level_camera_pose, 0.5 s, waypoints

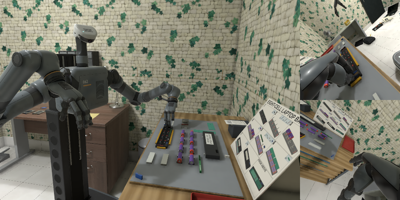R -253 224 661, 0 100 -1, 89 0 -45, 96, tips 17 -13 122, 29 106 123, 6 107 125, -18 107 121. L 119 419 1192, 2 99 -13, 26 12 96, 0, tips 17 -42 123, 24 -54 124, 6 -53 124, -14 -43 56. Base. Camera 461, 0 22 98, 100 -2 0
R437556415500600499589500455096t500500500i500500500m500500500r500500500 L530605548502599487526512596000t500500500i500500500m500500500r500500500 B500500500

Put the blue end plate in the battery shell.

Lt500501500i500499500m500499500
